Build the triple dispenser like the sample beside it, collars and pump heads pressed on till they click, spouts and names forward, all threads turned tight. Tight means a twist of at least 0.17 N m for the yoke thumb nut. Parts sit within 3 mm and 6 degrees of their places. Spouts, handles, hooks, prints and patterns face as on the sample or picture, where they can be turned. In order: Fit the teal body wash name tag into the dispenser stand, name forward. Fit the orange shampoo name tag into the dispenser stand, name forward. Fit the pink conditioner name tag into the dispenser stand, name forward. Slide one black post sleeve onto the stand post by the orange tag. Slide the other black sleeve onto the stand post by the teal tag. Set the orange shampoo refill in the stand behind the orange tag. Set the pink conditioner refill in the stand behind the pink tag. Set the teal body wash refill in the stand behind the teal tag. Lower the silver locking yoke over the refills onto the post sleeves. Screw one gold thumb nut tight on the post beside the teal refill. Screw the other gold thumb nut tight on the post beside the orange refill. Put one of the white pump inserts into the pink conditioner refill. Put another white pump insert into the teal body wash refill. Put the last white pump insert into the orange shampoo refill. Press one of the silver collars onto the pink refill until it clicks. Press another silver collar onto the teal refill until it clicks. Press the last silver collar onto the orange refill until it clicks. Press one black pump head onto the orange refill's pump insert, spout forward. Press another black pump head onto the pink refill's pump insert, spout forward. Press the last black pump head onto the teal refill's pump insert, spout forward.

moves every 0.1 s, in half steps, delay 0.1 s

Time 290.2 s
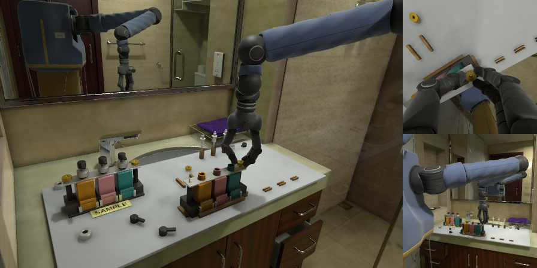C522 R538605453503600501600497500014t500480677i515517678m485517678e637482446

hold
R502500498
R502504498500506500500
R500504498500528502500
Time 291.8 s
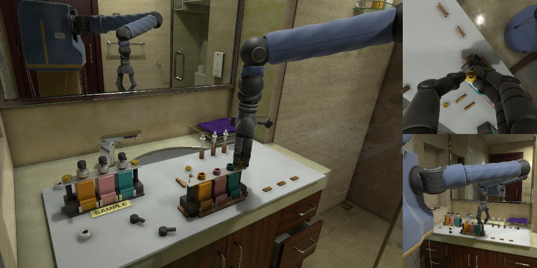C522 R539606454501600500465501406013t500481676i515515678m485517678e642490446

R502500498500598500500
R501502496500598500500e500510500
R501500496502598498500
R501498496502596498500
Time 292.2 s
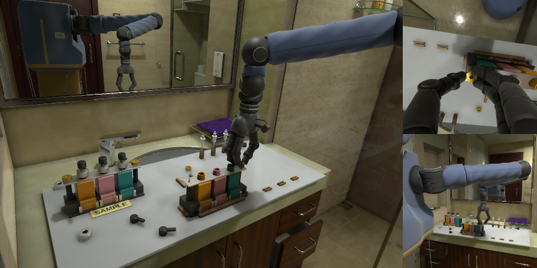C522 R539606453500600500412501453013t500481676i515515678m485517678e642491446

R501500496500596500500e504512501
R501498496500598500500
R501500496500598500500e500506500
R499502496500596500500i500496499m500491497
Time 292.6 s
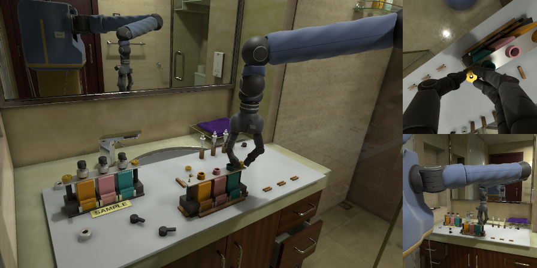C522 R539606453500600500402500521012t500482676i515515677m485518678e643493446

R499500496500596500500
R499498496500598498500e500510502
R499500496500596498500e498502502
R499500496500586500500e494482499
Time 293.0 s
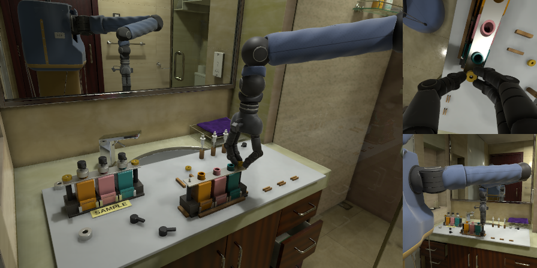C522 R539606453500600500439500579013t500481676i515516678m485517678e643494446

R499500496500570500500
R501498496500540500500
hold
R502500498500502498500
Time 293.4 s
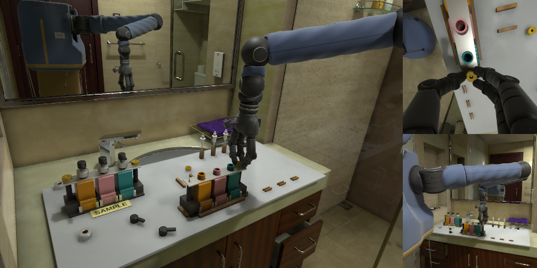C522 R539606453500600500468500595013t500481676i515516678m485517678e642492446

hold
hold
R501498496t500506498i500496499m500494498
R501496496500494500500t500502499i500499499m500498499
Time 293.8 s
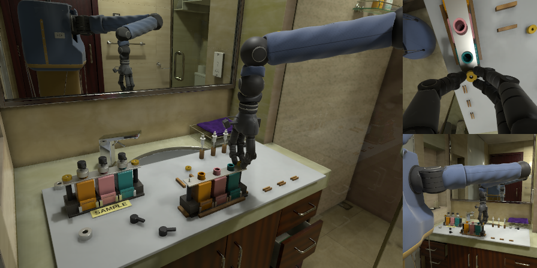C522 R539606453501600500468500595013t500481676i515516678m485517678e642492446

R502490498500472500500t500499500i500501500m500501500e500488498
R502486498500444500500t500498500i500502500m500502500e497466496
R502480498502422500500t500497500i500503500m500503500e499464496
R502478498502408500500t500496500i500503500m500504500e499472496
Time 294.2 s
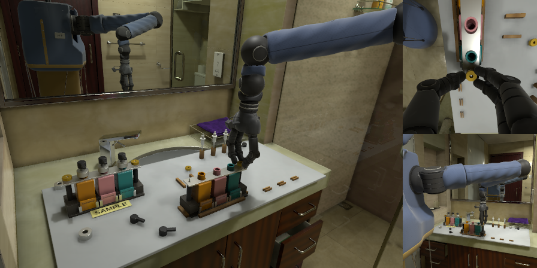C522 R539604453501600500438500578017t500479676i515519678m485520678e641486445

R502486498500402500500t500497500i500504500e502486498
R500494500500402500500e498490498
R500496500500402500500t500499500
R500496500500402500500i500501500
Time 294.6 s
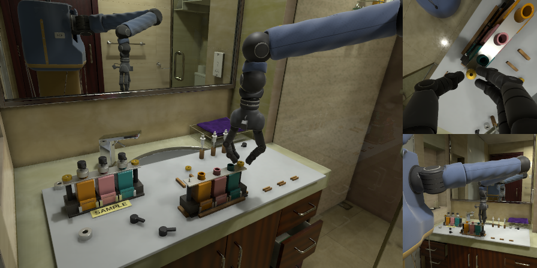C522 R540603453500600500402500519024t500476676i515522678m485523678e641483445

R500496500500404500500e500496500
R500498498500402500500
R500498498502404500500e494490499
R498498498502402500500
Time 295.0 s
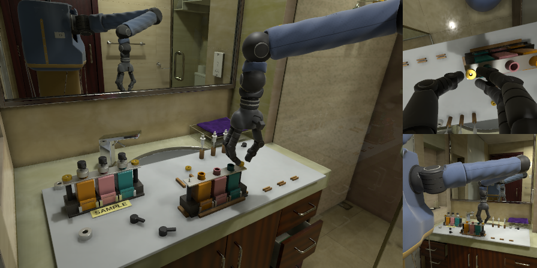C522 R540603453501600500413501451024t500476676i515523678m485523678e641482445

R496494499500404500500
R498496498500406500500
R500498498500406500500
R500498498500404500500
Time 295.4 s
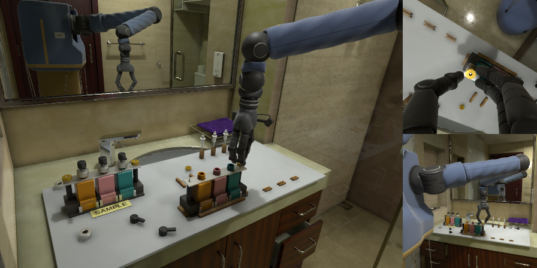C522 R539603454501600500465500406024t500476676i515523678m485523678e640481445

R497496496500404500500
R495496497502404500500e492488500
R497496496502404500500
R497496496500404500500
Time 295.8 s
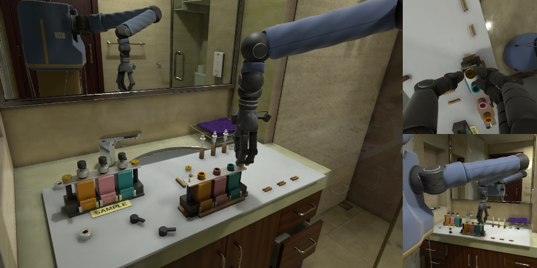C522 R539603454501600501534500406024t500476676i515523678m485523678e638478445

R497496496500402500500e494490499
R499498496500402500500
R499496494500404500500
R499496494500404500500e496490499
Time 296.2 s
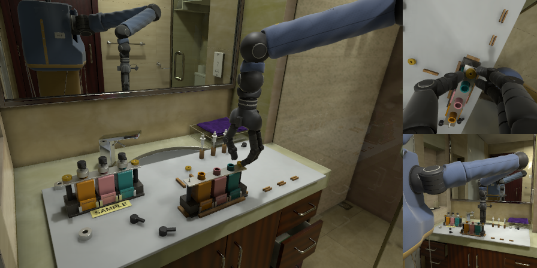C522 R538603453501600500587499451024t500476676i515523678m485523678e637476444

R499496496500414500500e498498500
R499498496500428500500
R499498496500456502500
R501498496500482502500
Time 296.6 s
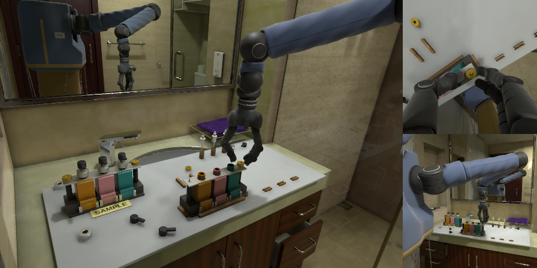C522 R538603453501600500600499500024t500476676i515523678m485523678e637475444

R501496496
hold
hold
hold
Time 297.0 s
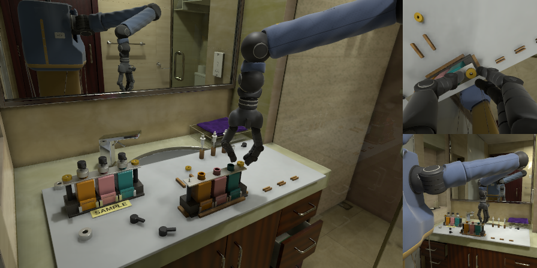C522 R538603453500600500600500501024t500476676i515523678m485523678e638476444

R500508498t500504500i500495500m500495500
R500516500502500498500
R502514500t500504500i500495500m500495500
R500504498500504500500t500503499i500497499m500497499
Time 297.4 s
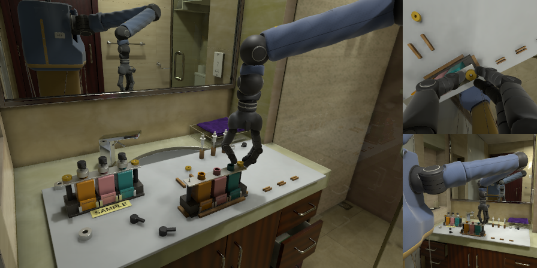C522 R538606453501600501600499502017t500479676i515519678m485519678e636476445

R500500498500528502500t500510496i500492497m500492497
R500500498500556500500t500518492i500486494m500486494
R500500498500578500500t500518492i500485494m500485494
R500500500500592500500t500518493e509518502
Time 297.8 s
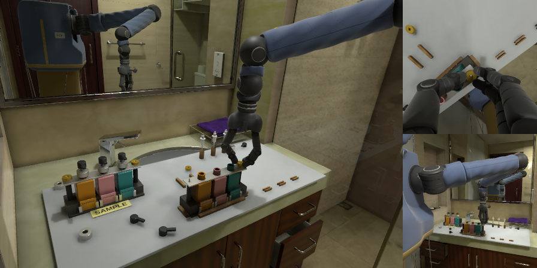C522 R538606454501600500595499468012t500482675i515517677m485516677e637479445

R502498500500598500500t500518493i500485495m500485495
R502498498500600500500t500518492i500485494e504512501
R502500498500598500500t500517492
R504500497502598500500t500516493i500487495m500487495
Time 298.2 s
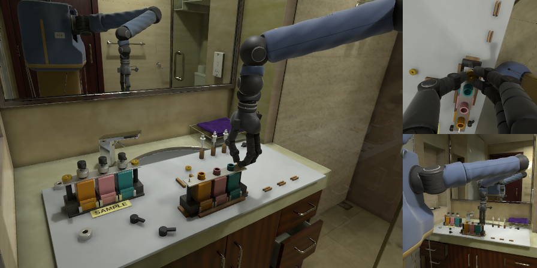C522 R538606454501600500551500414011t500483675i515516677m485516677e638481445

R504500497500598500500t500514494i500488495m500488495e506516501
R504500497500600500500t500513495i500489496m500489496
R504500497500598500500
R503500495500598500500t500512495i500490496m500490496e504514501
